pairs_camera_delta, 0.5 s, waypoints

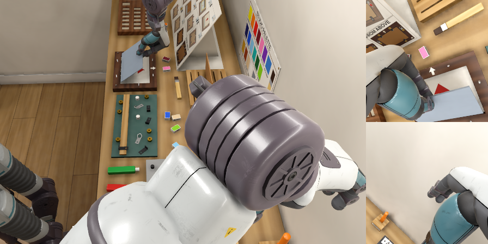R 147 115 497, -4 64 76, 94 -24 25, 119, tips 21 -14 152, 30 130 154, 6 130 155. L -155 -263 1376, -71 47 53, -66 -17 -73, 0, tips 21 -51 153, 25 -66 155, 8 -56 79. Base. Camera 988, 4 -64 -76

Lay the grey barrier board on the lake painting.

R: position x=+0 y=+0 z=+0 | L: position x=-2 y=+7 z=+5 rotation rx=-0.7 ry=+0.0 rz=-0.2 thumb thumb_x=+5 thumb_y=-30 thumb_z=-14 index index_x=+6 index_y=+31 index_z=-15 middle middle_x=+0 middle_y=+1 middle_z=+1 | base forward=+0 left=+0 turn_left=+0.0
